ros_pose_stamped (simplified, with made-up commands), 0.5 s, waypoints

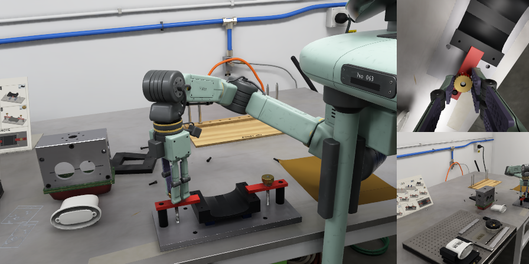R 264 455 105, 0 0 -100, -90 -43 0, 28. Base. Camera -461 563 516, 91 -22 -35, -25 -97 -6
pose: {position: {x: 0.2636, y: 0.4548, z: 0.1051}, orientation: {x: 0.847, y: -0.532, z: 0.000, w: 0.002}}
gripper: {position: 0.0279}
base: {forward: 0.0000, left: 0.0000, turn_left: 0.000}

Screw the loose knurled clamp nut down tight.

pose: {position: {x: 0.2648, y: 0.4549, z: 0.1049}, orientation: {x: 0.463, y: -0.886, z: 0.000, w: 0.000}}
gripper: {position: 0.0181}
base: {forward: -0.0001, left: -0.0006, turn_left: 0.000}
